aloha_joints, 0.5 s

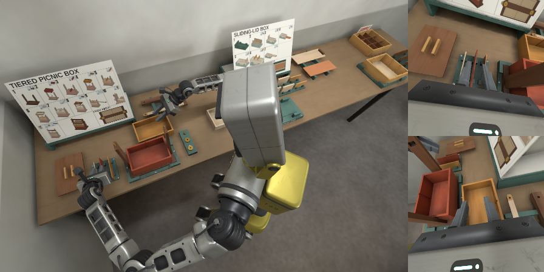R joints 60 54 -67 104 -101 40 -8, 535 -129 136, 49 61 -62, 78 -62 0, 36. L joints 52 45 -51 79 -98 45 -24, 626 219 102, 59 -51 -63, -65 -76 0, 22. Torso joints 417. Base. Camera 122 300 958, 16 -46 -87, -90 -43 6
[0.909, 0.792, -0.899, 1.372, -1.713, 0.789, -0.425, 0.20, 1.047, 0.936, -1.173, 1.807, -1.761, 0.706, -0.145, 0.32, 0.417, 0.000, 0.000, 0.000]

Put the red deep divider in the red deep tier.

[0.885, 0.705, -0.915, 1.251, -1.713, 0.732, -0.505, 0.20, 1.048, 0.936, -1.173, 1.806, -1.760, 0.707, -0.145, 0.32, 0.417, 0.000, 0.000, 0.000]
